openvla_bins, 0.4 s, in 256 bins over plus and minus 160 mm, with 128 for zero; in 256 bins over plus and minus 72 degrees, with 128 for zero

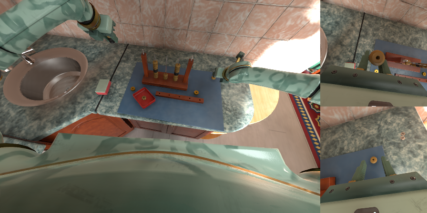R 347 -190 631, 12 -26 96, 98 17 -8, 44. L -215 -302 475, 10 -12 99, 98 17 -8, 26. Base. Camera 558, 0 -44 -90

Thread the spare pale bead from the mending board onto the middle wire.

128 127 131 129 128 128 89 128 128 128 128 128 128 46 128 128 128
